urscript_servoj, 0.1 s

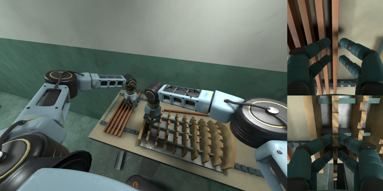R joints 95 -10 -108 71 101 -75 160, 427 114 120, -1 -2 -100, 14 -99 2, 2, tips 19 -9 130, 19 10 131, -19 10 131, -19 -9 131. L joints 89 51 -111 85 -88 68 -50, 517 303 59, 0 -1 -100, 13 -99 1, 15, tips 19 15 131, 19 -16 131, -19 -16 131, -19 16 131. Torso joints 756. Base. Camera 129 36 619, 65 29 -70, 41 -91 0
servoj([1.6634, -0.1681, -1.8854, 1.2324, 1.7706, -1.3140, 2.7881]) # right
rq_move(250) # right
set_thumb([0.019, -0.009, 0.130]) # right
set_index([0.019, 0.010, 0.131]) # right
set_middle([-0.019, 0.010, 0.131]) # right
set_ring([-0.019, -0.009, 0.131]) # right
servoj([1.5533, 0.8968, -1.9303, 1.4775, -1.5421, 1.1938, -0.8661]) # left
rq_move(221) # left
set_thumb([0.019, 0.015, 0.131]) # left
set_index([0.019, -0.016, 0.131]) # left
set_middle([-0.019, -0.016, 0.131]) # left
set_ring([-0.019, 0.016, 0.131]) # left
set_torso([0.756])
set_base([0.000, 0.000, 0.0000])

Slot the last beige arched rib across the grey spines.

servoj([1.6335, -0.1742, -1.9049, 1.2221, 1.7495, -1.2911, 2.7893]) # right
rq_move(255) # right
set_thumb([0.019, 0.013, 0.118]) # right
set_index([0.019, -0.025, 0.107]) # right
set_middle([-0.019, -0.026, 0.107]) # right
set_ring([-0.019, 0.023, 0.108]) # right
set_base([0.000, 0.000, -0.0001])
